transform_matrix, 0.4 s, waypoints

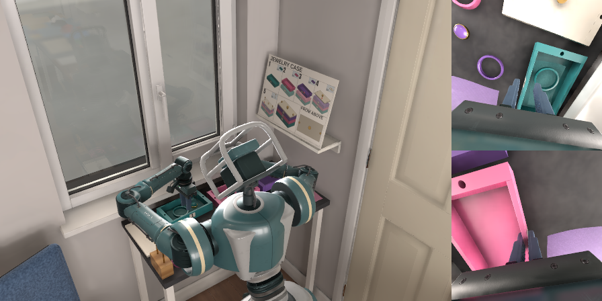R 447 -247 27, 0 0 -100, -100 -2 0, 8. L 468 25 100, 0 1 -100, 99 13 0, 30. Base. Camera -839 611 1240, 73 -44 -52, -53 -85 -2
right matrix: 0.022 -1.000 0.000 0.447 -1.000 -0.022 0.002 -0.247 -0.002 0.000 -1.000 0.027; gripper: 0.008
left matrix: -0.126 0.992 0.003 0.468 0.992 0.126 0.011 0.025 0.011 0.005 -1.000 0.100; gripper: 0.030
base: 0.000 0.000 0.000

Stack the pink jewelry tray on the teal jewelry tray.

right matrix: 0.021 -1.000 0.001 0.447 -1.000 -0.021 0.003 -0.247 -0.003 -0.001 -1.000 0.028; gripper: 0.000
left matrix: -0.087 0.996 0.001 0.477 0.996 0.087 0.008 -0.010 0.007 0.002 -1.000 0.064; gripper: 0.026
